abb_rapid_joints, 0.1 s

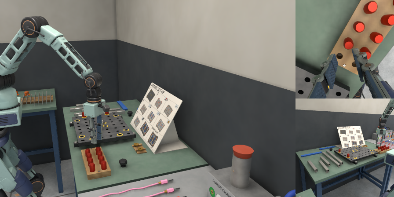R joints 41 40 4 98 -4 43 12, 436 -322 905, 0 0 -100, -74 -68 0, 34. Torso joints 390. Base. Camera 215 -1489 1454, 37 88 -29, 92 -39 -1
MoveAbsJ [41.3,39.9,4.0,97.6,-3.8,42.8,11.9], vmax, fine, tool0;
g_MoveTo 34.3;
Set_torso [390.3];
Set_base [0.0,0.0,0.0];

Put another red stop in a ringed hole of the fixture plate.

MoveAbsJ [42.3,41.8,3.6,95.7,-4.0,42.5,10.8], vmax, fine, tool0;
